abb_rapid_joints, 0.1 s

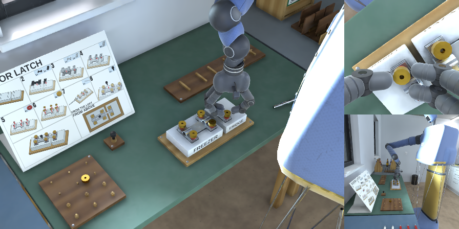R joints 73 48 -114 132 -69 -32 138, 427 -227 78, 0 0 -100, 85 53 0, 21, tips 0 -23 159, 15 21 160, -15 21 160. Torso joints 877. Base. Camera 49 766 1111, 36 -61 -71, -86 -52 1
MoveAbsJ [73.4,48.3,-113.6,131.7,-68.9,-32.2,137.8], vmax, fine, tool0;
g_MoveTo 21.3;
Set_thumb [0.0,-23.1,158.6];
Set_index [15.2,20.9,160.1];
Set_middle [-15.2,20.6,160.3];
Set_torso [877.2];
Set_base [0.0,0.0,0.0];

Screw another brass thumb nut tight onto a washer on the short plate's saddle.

MoveAbsJ [74.2,48.2,-114.8,131.6,-67.8,-31.9,113.5], vmax, fine, tool0;
Set_thumb [0.0,-22.9,158.6];
Set_index [15.2,21.1,160.0];
Set_middle [-15.2,20.7,160.2];
Set_torso [878.1];
